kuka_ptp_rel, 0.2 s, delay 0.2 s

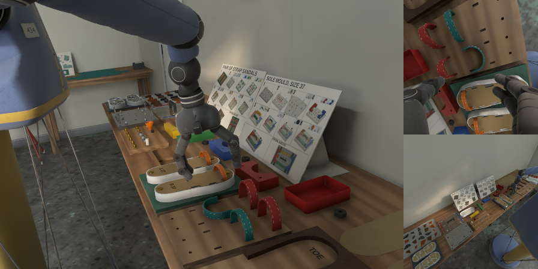R joints 93 58 -109 124 -68 -15 -19, 631 -298 104, 16 7 -99, -98 13 -15, 107, tips 0 -68 177, 15 61 178, -15 61 178. Torso joints 784. Base. Camera 589 -1138 474, 3 95 -32, 99 -6 -9

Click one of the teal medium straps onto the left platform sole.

PTP_REL {A1 -0.71, A2 2.31, A3 0.02, A4 1.21, A5 2.88, A6 -2.34, A7 5.02}
GRIP(101.7)
SET_thumb({thumb_x 0.0, thumb_y -6.5, thumb_z 0.0})
SET_torso({t1 -1.0})
